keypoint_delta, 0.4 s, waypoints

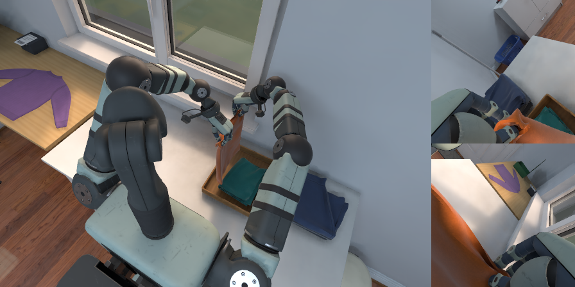R 138 693 664, 1 100 1, -86 0 51, 1, tips 12 37 103, 19 50 107, -1 50 106, -11 41 103. L 63 694 532, 0 100 1, -87 0 49, 0, tips 16 -40 102, 18 -53 107, 0 -46 105, -11 -42 103. Base. Camera 1028, 5 80 60, 100 -7 0

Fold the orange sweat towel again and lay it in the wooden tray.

R497520499498501504506501500t507535475i497469484m505484491r500498499 L498516500501500500501500499t503468477i497532484m504513493r500501499 B500500500
